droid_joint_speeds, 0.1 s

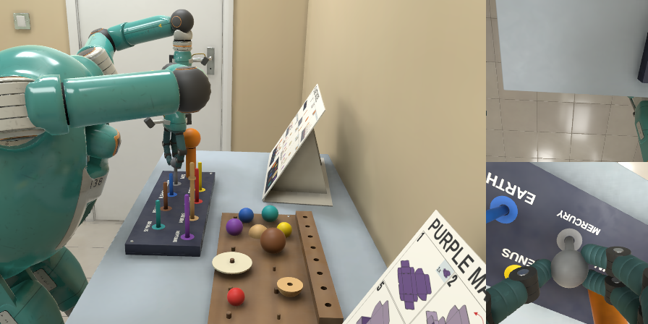R joints 120 5 -77 90 93 -86 -9, 295 194 87, 1 0 -100, -49 87 0, 21, tips 0 -19 145, 12 19 146, -12 19 146. L joints 133 132 -93 126 -72 104 -67, 283 460 216, 0 0 -100, 0 -100 0, 126, tips 0 75 145, 12 -74 147, -12 -74 147. Torso joints 418. Base. Camera 482 -1042 508, 0 95 -32, 100 1 3

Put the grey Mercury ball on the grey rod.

[-0.03, 0.00, -0.03, 0.03, -0.03, 0.02, 0.02, 0.95, 0.000, 0.000, 0.000, 0.000, 0.000, 0.000, 0.000, 0.000, 0.000, 0.00, 0.00, 0.00, 0.00, 0.00, 0.00, 0.00, 0.00, 0.000, 0.000, 0.000, 0.000, 0.000, 0.000, 0.000, 0.000, 0.000, 0.000, 0.000, 0.000, 0.00]
